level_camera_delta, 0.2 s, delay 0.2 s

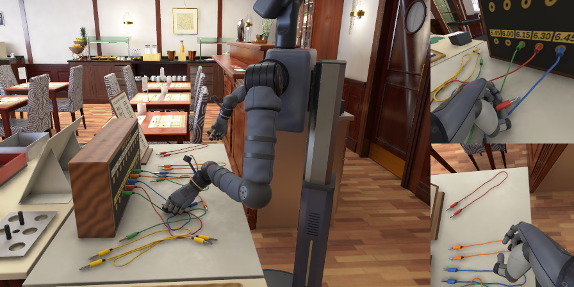R -30 495 1598, -60 65 -46, 18 67 72, 11, tips 17 28 106, 17 66 108, 7 43 74, -10 40 66, -21 39 59. L -166 637 1120, -41 86 31, 61 0 79, 9, tips 18 -30 107, 18 -64 108, 6 -43 74, -10 -40 66, -21 -38 59. Camera 635, 0 31 95, 100 -1 0

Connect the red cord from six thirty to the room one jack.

R500500500500500500501t500500500i500500500m500500500r500500500l500500499 L503504499500500500492t499497500i501508500m500500500r500500500l500500500
